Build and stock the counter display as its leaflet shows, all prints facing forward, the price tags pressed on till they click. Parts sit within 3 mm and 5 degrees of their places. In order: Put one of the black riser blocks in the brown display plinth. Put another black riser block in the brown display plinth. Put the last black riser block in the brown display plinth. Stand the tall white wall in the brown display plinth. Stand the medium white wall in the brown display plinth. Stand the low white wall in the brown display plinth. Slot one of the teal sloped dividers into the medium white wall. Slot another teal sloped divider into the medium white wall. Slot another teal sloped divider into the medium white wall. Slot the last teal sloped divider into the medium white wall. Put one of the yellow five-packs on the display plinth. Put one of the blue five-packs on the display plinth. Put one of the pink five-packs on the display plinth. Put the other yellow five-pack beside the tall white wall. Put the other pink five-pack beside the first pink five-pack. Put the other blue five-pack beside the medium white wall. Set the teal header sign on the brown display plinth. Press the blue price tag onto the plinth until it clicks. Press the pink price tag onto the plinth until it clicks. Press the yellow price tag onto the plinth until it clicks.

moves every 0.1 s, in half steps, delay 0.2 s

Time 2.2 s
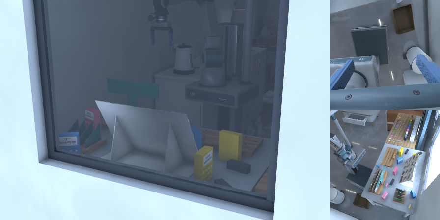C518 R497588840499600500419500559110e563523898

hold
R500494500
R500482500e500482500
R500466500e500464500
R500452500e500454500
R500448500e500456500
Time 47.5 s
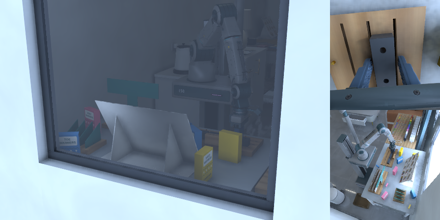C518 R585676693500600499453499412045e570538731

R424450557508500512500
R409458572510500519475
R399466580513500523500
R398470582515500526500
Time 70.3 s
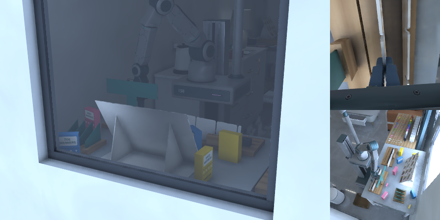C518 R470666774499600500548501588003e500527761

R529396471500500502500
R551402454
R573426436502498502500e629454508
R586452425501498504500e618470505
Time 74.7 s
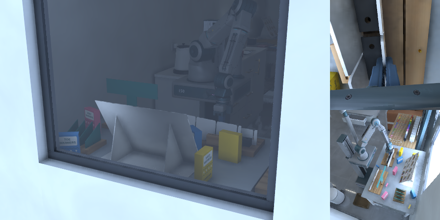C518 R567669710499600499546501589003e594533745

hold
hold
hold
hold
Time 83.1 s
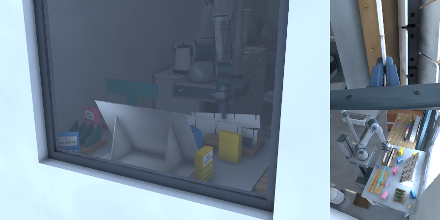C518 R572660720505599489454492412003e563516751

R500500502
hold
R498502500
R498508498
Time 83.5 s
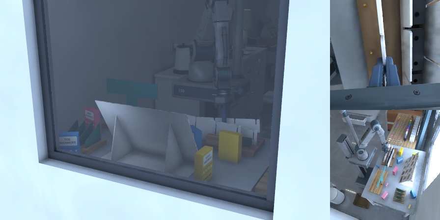C518 R572664720505599489454492412003e564520745

R498514498
R498514498
R500510500
hold
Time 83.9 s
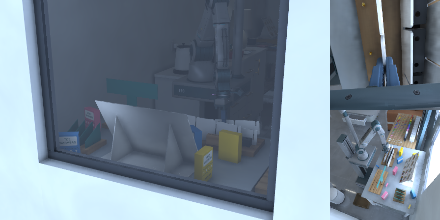C518 R572666720505599489454492412003e564522744

R503502503498500498500
R502502502501500496500
R499504504
R498508500507500497500
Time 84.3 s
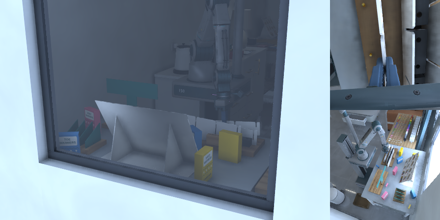C518 R573667720506599488454492412003e563523742

R499512496511500498500
R497516493512502501500
R498518498509502506500
R500518498505500507500
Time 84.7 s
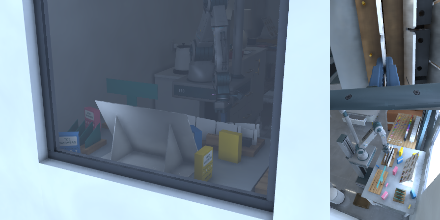C518 R572669719507600494454498411003e561525740

R500518500505500507500
R500516500503500507500
R502514500503500507500
hold
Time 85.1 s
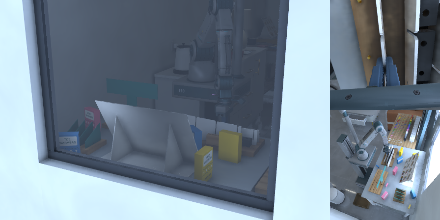C518 R572673719502600499454500411003e567528738

R500502500
hold
hold
R500478500
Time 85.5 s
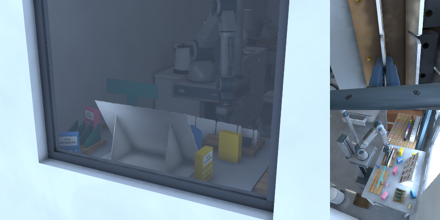C518 R573675719500600499454499411003e571530737

R498452502e504460538
R487424503
R472408506
R442408512498500500500
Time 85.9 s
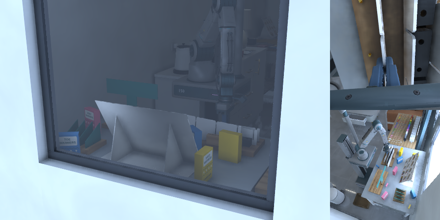C518 R572668719500600499454499411003e571526741

R414420518498500498500
R394438524498500498500
R386454526
R381466529498500500500
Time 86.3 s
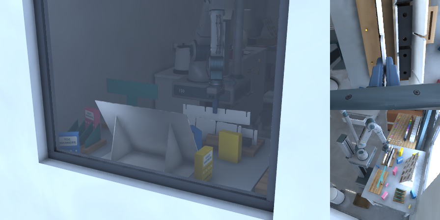C518 R558650722501600498454499411003e562512756

R379474531496502499500
R381476540e439484544
R385476549498500500500e449486546
R391476558498500500500e452486553
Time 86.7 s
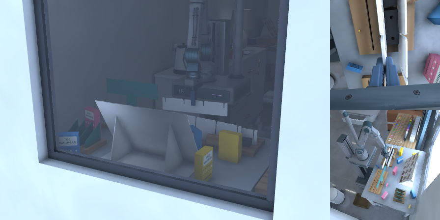C518 R532643729502600496453497412003e545506766

R393476567496502499500e457488556
R400476576496502499500
R406476584496500499500
R415478592498500500500
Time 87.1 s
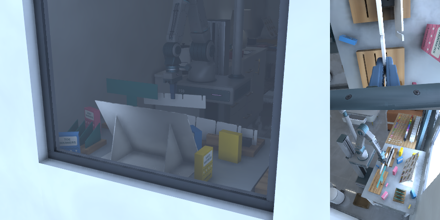C518 R509638742503600494453496412003e534502778

R419482599498500498500
R425494602498500498500
R427512601498500500500
R435544592498502500500
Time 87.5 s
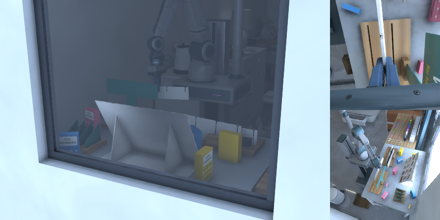C518 R491634762504600492453494412003e529500790

R444572578498502500500
R459598557e376556522
R476610536498500500500e369570537
R488598516e389572539
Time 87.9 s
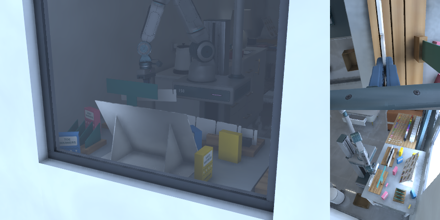C518 R478645781505599490452493413003e513505795

R495576505e420560528
R500542500
hold
hold
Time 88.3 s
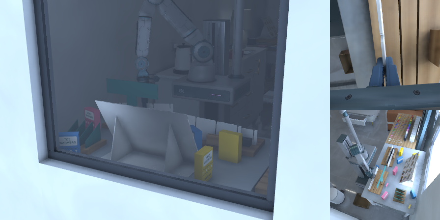C518 R475664784505599489452493413003e490519801

hold
R500508498
R500516498
R500516498
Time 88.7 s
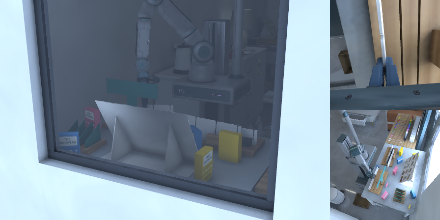C518 R475665784505599489452493413003e488521802

R498510498
R500504500
R502502502
R503502505500498500500
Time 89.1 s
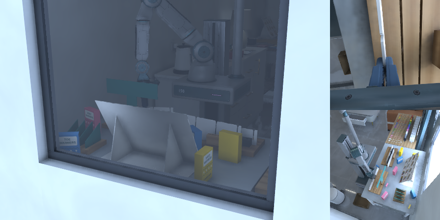C518 R475668784505599489451493413003e486523801

R502504502502498498500
R498506498507500497500
R497512495511502498500
R499516496512502503500
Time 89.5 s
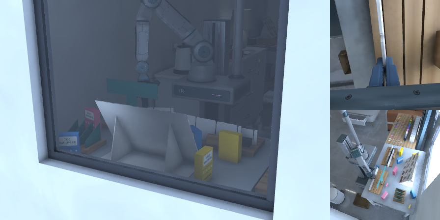C518 R476668784506599490452494412003e485524801

R501518496511500506500
R500518498507500508500
R500518498505500507500
R502516500503500507500
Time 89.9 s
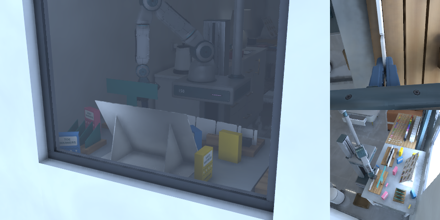C518 R475672783503600498452500412003e485526790

R504514499503500505500
hold
R500502500
R500500500500500500500
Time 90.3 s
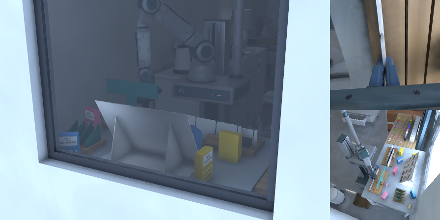C518 R476675783499600500452500412003e484529786

hold
R500500500500500500511
hold
hold
hold
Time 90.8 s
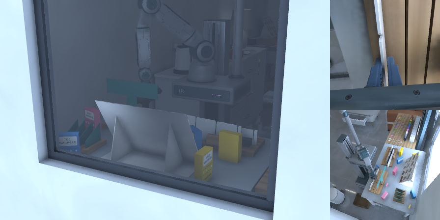C518 R476675783499600500452500412014e484529785

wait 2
R500476500
R500450500
R502426498
R505410497
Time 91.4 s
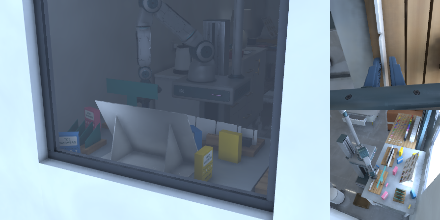C518 R475672783499600500452500412014e485528785

R509392488
R517384479500500500509
R533388462e632432504
R549402445
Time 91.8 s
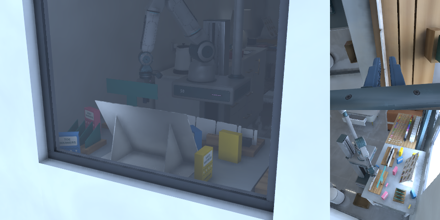C518 R477652781499600500452499412014e503512787

R566430424500498498500
R578460415
R583486408
R586502404
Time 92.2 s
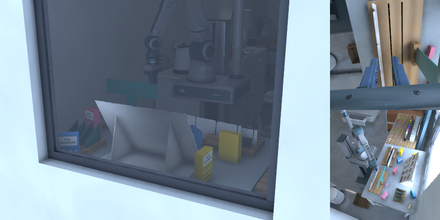C518 R489633769499600500452499412023e529500790

R590512407
R593514412
R596514414
R598514417498498500500
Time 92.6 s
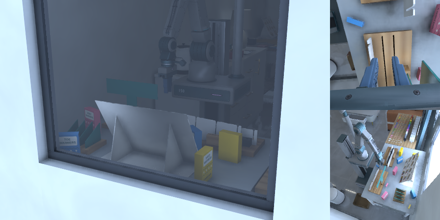C518 R507634749499600500452500412023e537500785

R603514422
R606514427
R607516431
R609516434
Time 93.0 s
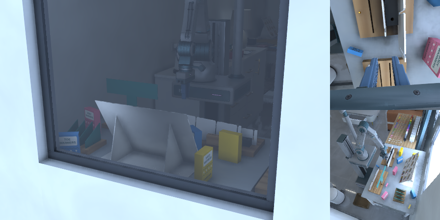C518 R529637732499600500453499412023e543502775

R608524437
R607534441e556532440
R595554447500498498500e556544430
R581570456
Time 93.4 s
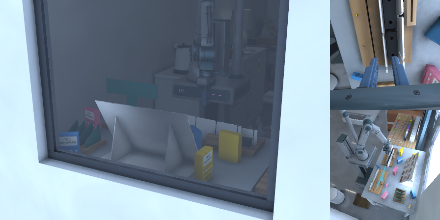C518 R552641718499600499453499412023e552506765

R551576472
R525568487498500500500
R507540495
R500514500
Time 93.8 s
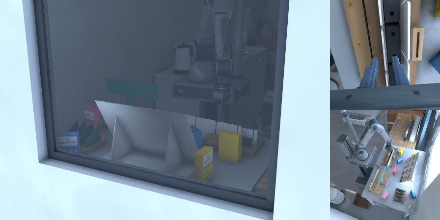C518 R567656710499600500454500411023e563517750

hold
hold
hold
hold
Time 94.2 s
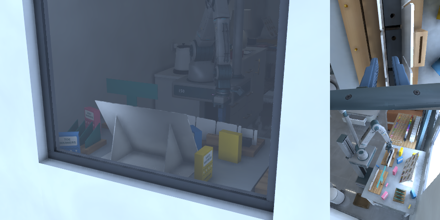C518 R567659709500600499454499411023e564520746

R500524500
R500548500
R500552500
R500536500
R500518502
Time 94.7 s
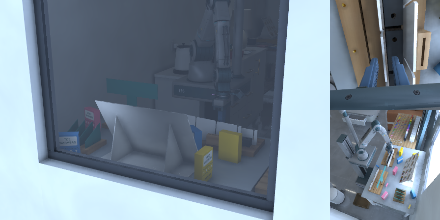C518 R567664709500600499454499411023e565524742

hold
hold
R500500500500500500476
hold
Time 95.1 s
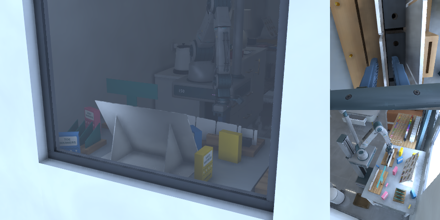C518 R567669709500600499454499411023e565527738

hold
hold
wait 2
R500476500
R498450502
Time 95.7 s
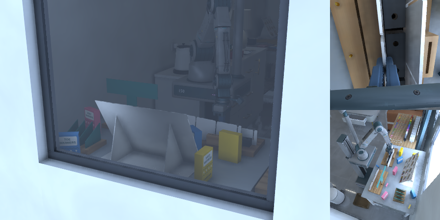C518 R567669709500600499454499411003e565527738

R489422506
R473408513498500500500
R443410527
R416424539498500498500
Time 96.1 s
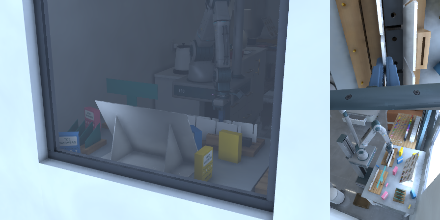C518 R566660710500600499454499411003e563520745

R395446549498500498500
R386464553
R386478555498502500500
R387484557496502499500
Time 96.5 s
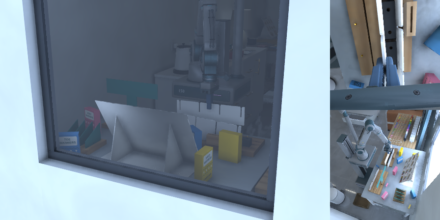C518 R550644717501600497454498411003e551508761

R386486563e449484548
R389486566496500499500e454488549
R393486571497500497500e456490550
R394486575e458492552
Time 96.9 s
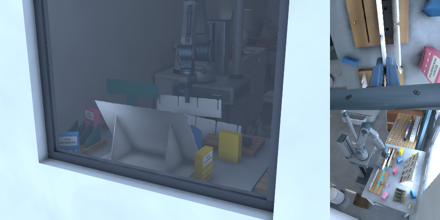C518 R525640730502600495453496412003e538504772

R397486578498502500500e462494551
R401486581496502499500e465496550
R404490586496500499500
R405496590496500499500
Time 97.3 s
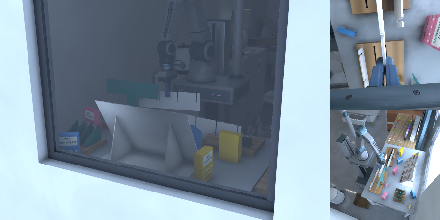C518 R503637746503600493453495412003e529502783

R409512589
R414534584498500500500
R430566569498500500500
R446590550
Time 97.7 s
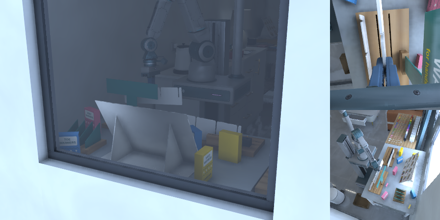C518 R483636765504599490452493412003e520503792

R469590528
R487574512
R500542502
hold
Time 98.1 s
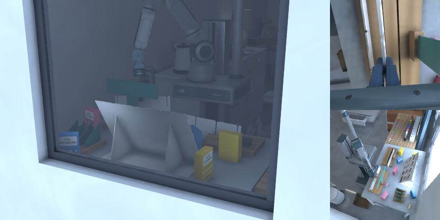C518 R471653776505599489452493412003e498513795

R500500498498500500500
hold
R500500500
R500500500
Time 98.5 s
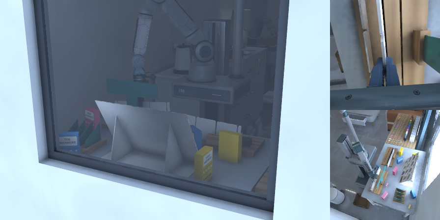C518 R470659777505599489452492412003e493517796

R499508496500502500500
R495518493
R495516493
R498510498
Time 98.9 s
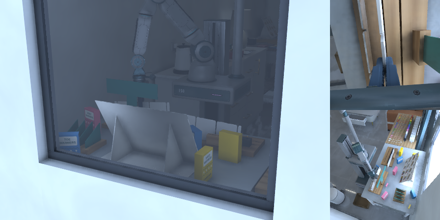C518 R470659776505599489452492413003e492518796

R502504500
R502502502
R502502502500500498500
R502502502502500498500
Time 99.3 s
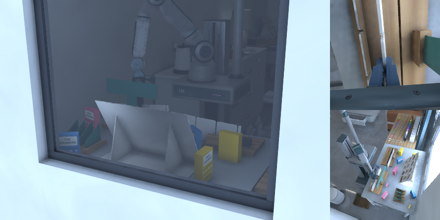C518 R470662776505599489451492413003e490520795

R500508498509500498500
R497512493511500498500
R498516491512502501500
R499516496509502506500
